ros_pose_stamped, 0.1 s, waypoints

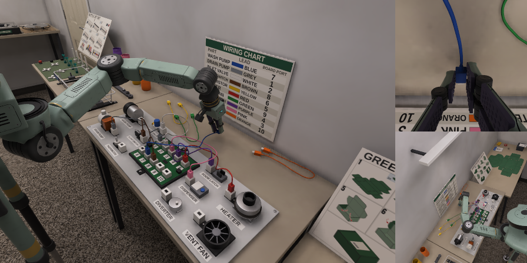R 820 -188 925, 37 -1 -93, 1 100 0, 15. Base. Camera 216 -709 1450, 56 60 -57, 74 -67 3
pose: {position: {x: 0.8198, y: -0.1876, z: 0.9254}, orientation: {x: 0.005, y: 0.982, z: -0.002, w: 0.186}}
gripper: {position: 0.0150}
base: {forward: 0.0000, left: 0.0000, turn_left: 0.000}

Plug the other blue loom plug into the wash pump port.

pose: {position: {x: 0.8200, y: -0.1870, z: 0.9761}, orientation: {x: 0.006, y: 0.982, z: -0.002, w: 0.190}}
gripper: {position: 0.0005}
